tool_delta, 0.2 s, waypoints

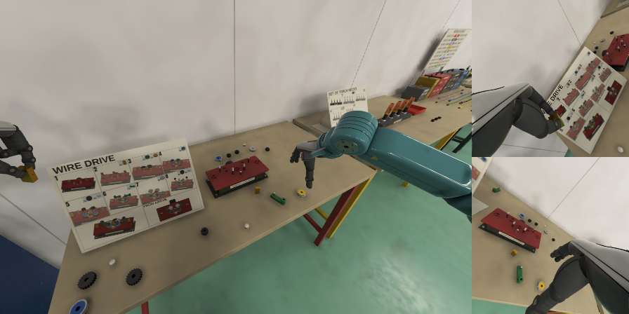R 208 363 398, 0 100 0, -11 0 99, 96, tips 15 -12 123, 21 106 124, 4 106 125. L -441 230 261, 0 100 0, 11 0 -99, 0, tips 15 -35 124, 16 -57 125, 7 -45 63. Base. Camera 600, 0 61 79, 100 0 0

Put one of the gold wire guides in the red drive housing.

R501500500500500500500 L499500501500500500499t501487496i502514495m500500500 B560417595
